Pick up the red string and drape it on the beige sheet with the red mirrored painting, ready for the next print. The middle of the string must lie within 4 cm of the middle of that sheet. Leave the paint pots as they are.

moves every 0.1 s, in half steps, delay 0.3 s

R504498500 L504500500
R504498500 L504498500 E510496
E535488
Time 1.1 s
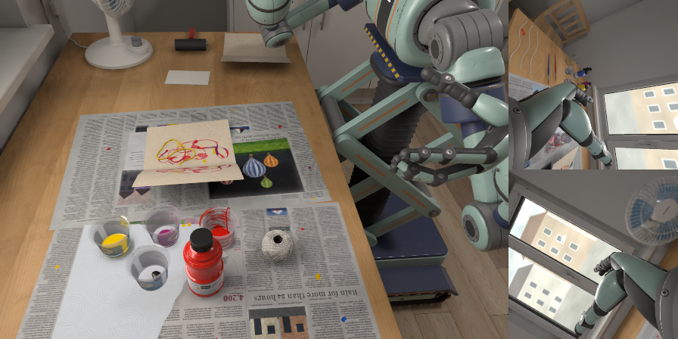C544 R465555456454482413412494548096t515488623i521606624m504606625r487607622e522627537 L549564338407483531536460584096t515512623i521394624m504394625r487393622e621642360

E567477
E592468
E598466
E584471
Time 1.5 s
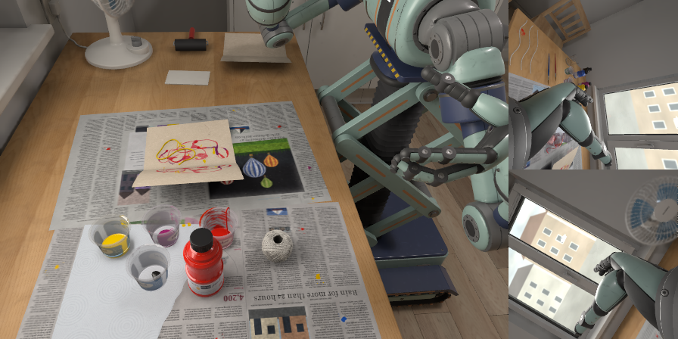C544 R466555456454482413412495548096t515488623i521606624m504606625r487607622e523628537 L549564338407483531535460584096t515512623i521394624m504394625r487393622e621642360

E554481
hold
hold
hold
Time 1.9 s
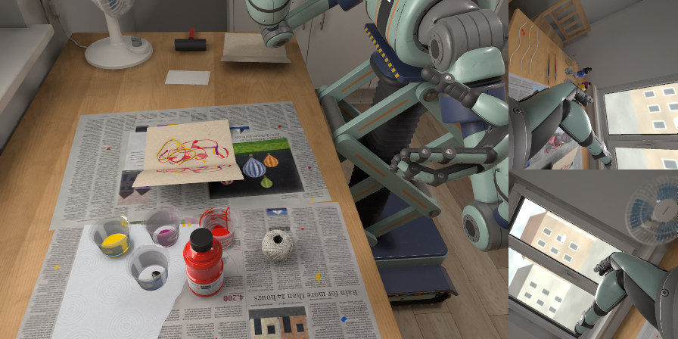C544 R466555456454482413412495548096t515488623i521606624m504606625r487607622e523628537 L549564338407483531535460584096t515512623i521394624m504394625r487393622e621642360

hold
hold
hold
hold
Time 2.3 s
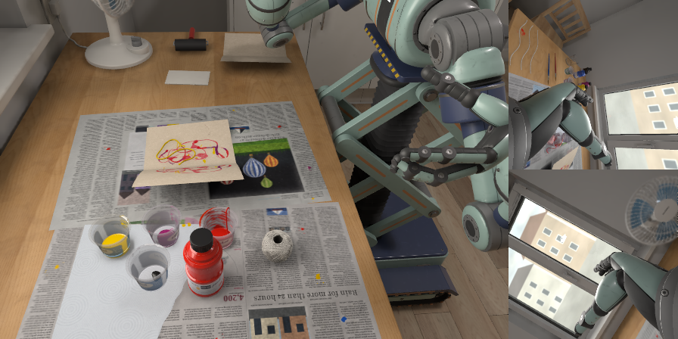C544 R466555456454482413412495548096t515488623i521606624m504606625r487607622e523628537 L549564338407483531535460584096t515512623i521394624m504394625r487393622e621642360

Li499500500m500507500r500502500
Li497500500m500533494r500520501
Li495500500m501555473r501552487
Li495500500m502551457r502562458
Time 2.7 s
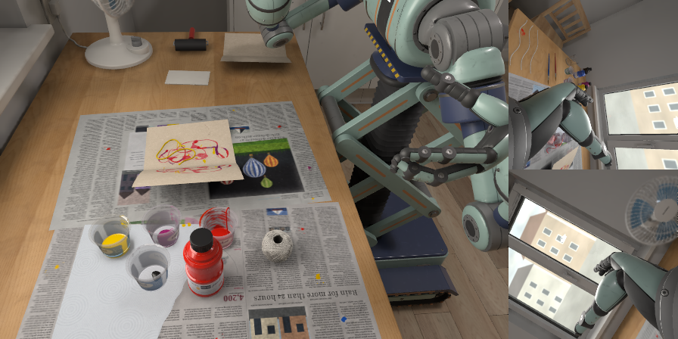C544 R466555456454482413412495548096t515488623i521606624m504606625r487607622e523628537 L549564338407483531535460584096t515512623i521394624m504394625r487393622e621642360

Lm502528460r502542447
Lr502515460
Lm500502492r501502486
Lm500501495r500500494
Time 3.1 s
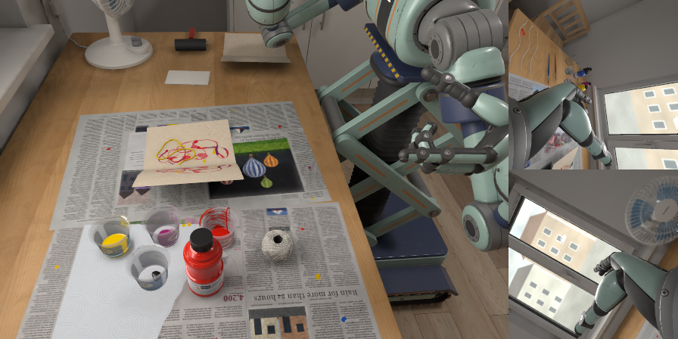C544 R466555456454482413412495548096t515488623i521606624m504606625r487607622e523628537 L549564338407483531535460584073t515512623i516395624m505453592r489455595e621642360

hold
hold
L500502500497502501500t500499500i500505501
L496506503494506499500t500496501i500510502
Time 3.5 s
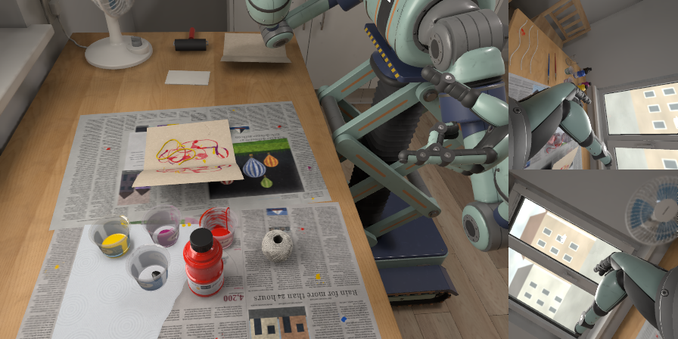C544 R466555456454482413412495548096t515488623i521606624m504606625r487607622e523628537 L549564338407483531535460584072t515512623i515395624m506456576r490460568e621642360

L490512501486510497500t500493501i500512501
L485516503481514497500t500491501i500511498
L479522505477518496500t500490501i500511493
L477524505472520496500t500491499i500510488
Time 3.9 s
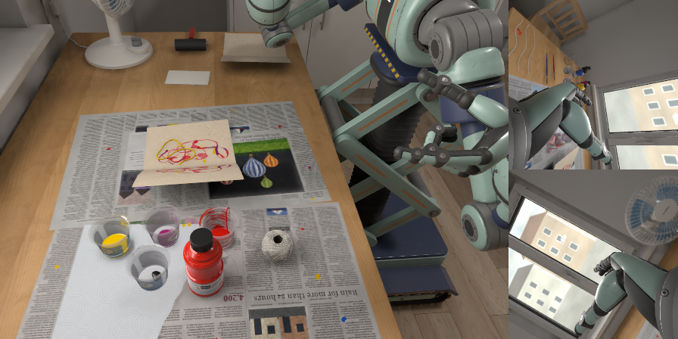C544 R466555456454482413412495548096t515488623i521606624m504606625r487607622e523628537 L548566338407485535538463585066t515510624i515402625m506457575r490460566e621642361

L475526504471520495500t500490494i501509485
L475526504471520495500t500489487i501509489
L474524506472520494500t500489484i501509495
L474524506472520494500t500491488i501510499
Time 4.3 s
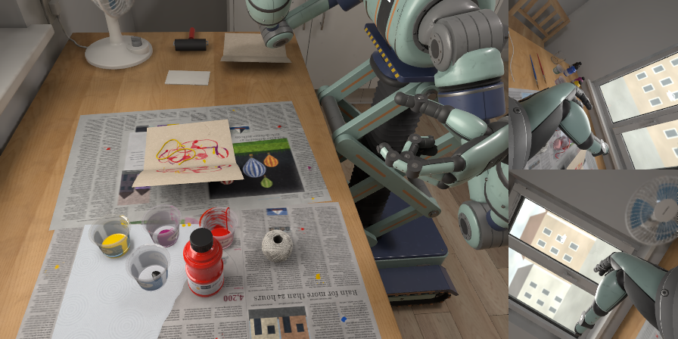C544 R466555456454482413412495548096t515488623i521606624m504606625r487607622e523628537 L542571340413496549549478584045t515498624i515418616m506457575r490460566e620644362

L476526507471520495500t501491494i501511500
L476524507471520495500t501490498i501511500
L473524508472522494500t502489499i501505500
L473524508472522494500t501491499i500504499
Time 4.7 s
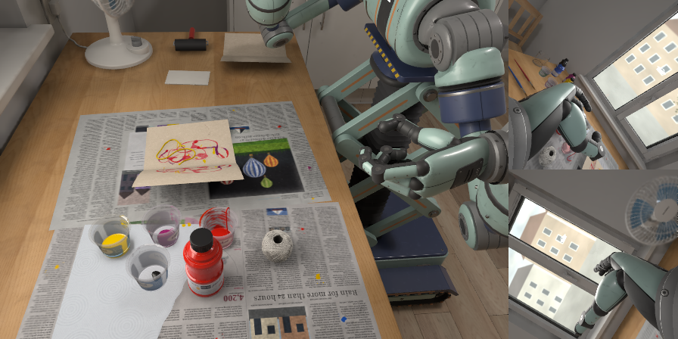C544 R466555456454482413412495548096t515488623i521606624m504606625r487607622e523628537 L536578342422512561561494579026t516484608i517430608m506457575r490460566e619643361

L474524506472520496500t501494499
L474524506472520496500t500495500i500501500
L473524508471520495500t500503499i501504499m500500499
L472524510471520495500t500502500i500501500m500499500
